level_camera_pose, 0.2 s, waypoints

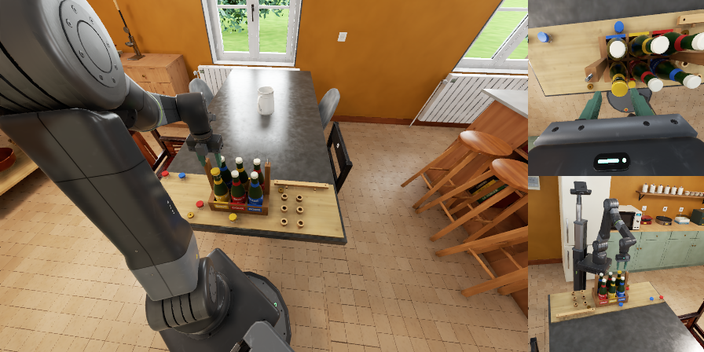R -202 468 487, 0 100 0, 99 0 -10, 52. Base. Head -49 48. Camera 763, 0 74 67, 100 0 0
R450617372500600500599500490052 B500500500 E500500

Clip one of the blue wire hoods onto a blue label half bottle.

R433607380500600500600500490052 B501500500 E501500
